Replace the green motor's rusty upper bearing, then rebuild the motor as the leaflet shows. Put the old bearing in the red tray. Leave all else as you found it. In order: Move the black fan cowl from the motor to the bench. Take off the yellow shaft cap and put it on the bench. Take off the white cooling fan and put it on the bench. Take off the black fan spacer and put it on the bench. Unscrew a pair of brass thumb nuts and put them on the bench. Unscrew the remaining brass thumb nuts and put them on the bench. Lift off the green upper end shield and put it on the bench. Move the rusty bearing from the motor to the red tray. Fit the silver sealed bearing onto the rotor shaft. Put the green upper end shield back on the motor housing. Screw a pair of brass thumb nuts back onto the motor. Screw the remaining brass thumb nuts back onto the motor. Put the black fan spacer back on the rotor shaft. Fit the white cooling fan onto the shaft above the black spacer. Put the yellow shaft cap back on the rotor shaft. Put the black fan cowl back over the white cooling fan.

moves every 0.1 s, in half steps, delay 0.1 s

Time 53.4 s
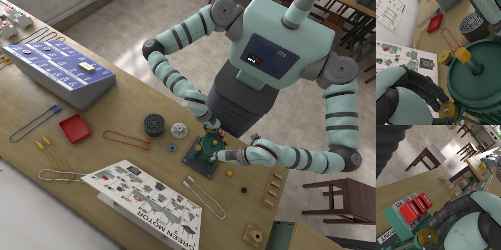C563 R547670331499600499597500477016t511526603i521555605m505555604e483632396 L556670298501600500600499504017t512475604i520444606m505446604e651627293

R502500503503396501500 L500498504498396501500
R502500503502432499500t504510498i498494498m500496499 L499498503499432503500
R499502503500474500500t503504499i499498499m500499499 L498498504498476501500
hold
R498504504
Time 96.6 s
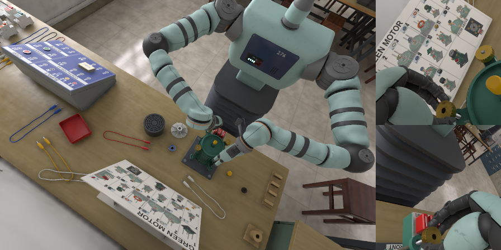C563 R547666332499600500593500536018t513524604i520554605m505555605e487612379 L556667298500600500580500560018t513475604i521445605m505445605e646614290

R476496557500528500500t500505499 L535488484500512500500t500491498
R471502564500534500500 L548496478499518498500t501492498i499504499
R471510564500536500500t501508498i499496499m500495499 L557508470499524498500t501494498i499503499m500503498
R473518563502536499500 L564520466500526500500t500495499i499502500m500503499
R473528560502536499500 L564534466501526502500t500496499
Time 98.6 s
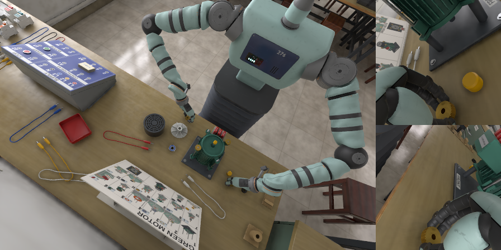C563 R530714367500600500566500425018t513523604i520554605m506555605e478633436 L585714282500600500599500487019t512476604i521445605m505445606e667633297

R501510502 L501506502
hold
Ri499497499 Lt501493499i499504499
Rt500506499m500496499
Rt500505499m500497499 Lt501494499i499503499
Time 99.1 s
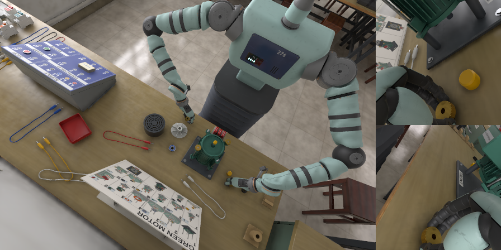C563 R530716367500600500566500425018t513523604i520554605m506555605e479635436 L585716282500600499599500487019t512476604i520445605m505445606e666635297

Rt500502500i500499500m500499500 Lt500498500i500501500m500501500
Rt500499500i500501500m500501500 Lt500500499i500499500m500499500
Rt500499500i500502500m500502500 Lt500501499i500498500m500498500
Rt500498500i500502500m500502500 L501496502t500502500i500498500m500498500
R501488502t500497500i500503500m500503500 L501484502t500503500i500497500m500497500
R501474502t500494500i500506500m500505500 L501470502500504500500t500506500i500495500m500494500
R502460499500506500500t500492500i500509500m500508500 L499452503500516500500t500508500i500493500m500492500
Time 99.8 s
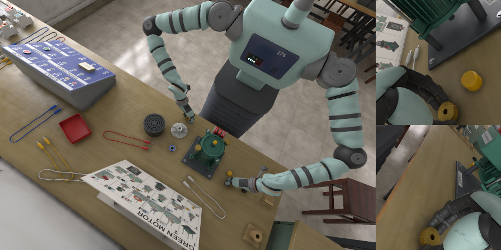C563 R530714367500600500566500425025t513520605i520558605m506558605e479635436 L585714281500600499599500487025t512479604i520441605m505442606e667634297

R502446499500512500500i500507500 L499440503500526500500i500494500e500470488
R502432496500518500500 L500434504500532500500
R502422492500522500500i500501500 L498432508500534500500t501502500
R502416485500524500500 L496432509502534499500
R504416476500526500500 L496432512502536499500
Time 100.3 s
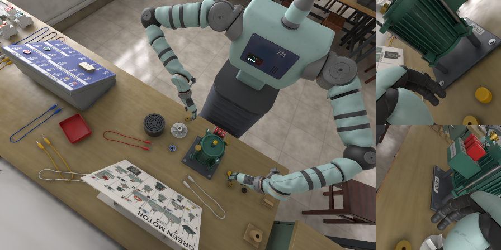C563 R530697365500600501553500415039t513513605i520566605m506565605e477629440 L584697283500600499592499461039t512486604i520435605m505434606e668626295

R505418466500526500500 L493434516502536499500
R506422456500526500500 L491436520502534499500
R506430447498526501500 L489436525500534500500
R508438439498526501500 L490438530500536500500
R508446432500526500500 L486444534502536499500
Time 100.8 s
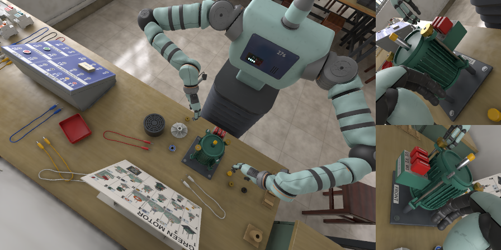C563 R531676353500600500530500405040t513513605i520566605m506566605e475625432 L582680288500600499574499433040t513487604i520435605m505434606e665619292

R508454425500526500500 L483448541502536499500e466474490
R508464420498526501500 L481454546502534499500
R507472419498526501500 L479460550502534499500
R509480418498526501500 L478470556500534500500
R509486418498526501500 L477476558500534500500
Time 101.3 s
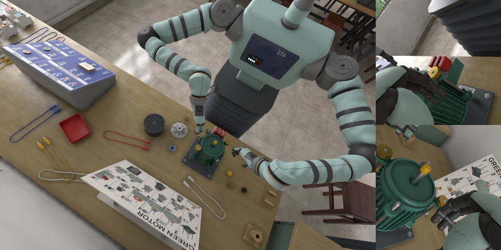C563 R533666331500600501505501400040t513513605i520566605m506566605e477627408 L576668300500600499547499412040t513487604i520435605m505434606e656613290

R510492424498522501500 L476482561502536499500
R509496434498520501500 L475490562502534499500
R504498449498516501500 L476494557500532500500
R503502463497512499500 L479498550501528502500
R503512482 L487508533501518502500
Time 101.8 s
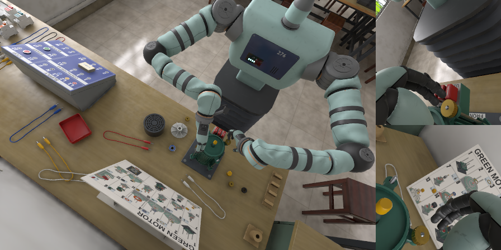C563 R535665312500600501486501401040t513513605i520566605m506566605e485628389 L569665315500600499516499401040t513487604i520435605m505434606e643612290

R501518497 L496518516
R502520503 L500522507500502500500
R502520503 L501520502
R501510502 L503510501
L501502502
